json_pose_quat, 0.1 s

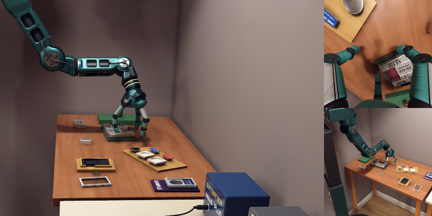R 538 160 916, 0 0 -100, -87 49 0, 99, tips 0 -58 152, 50 29 152, -50 29 152. Base. Camera 1061 -1528 1393, -23 95 -21, 96 25 7
{"arm": {"position": [0.538, 0.160, 0.916], "rotation": [0.001, -0.505, 0.863, 0.002], "gripper": 0.099, "thumb": [0.000, -0.058, 0.152], "index": [0.050, 0.029, 0.152], "middle": [-0.050, 0.029, 0.152]}, "base": [0.000, 0.000, 0.000]}

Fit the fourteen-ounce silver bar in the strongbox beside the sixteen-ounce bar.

{"arm": {"position": [0.538, 0.159, 0.906], "rotation": [0.002, -0.505, 0.863, 0.001], "middle": [-0.049, 0.028, 0.153]}}
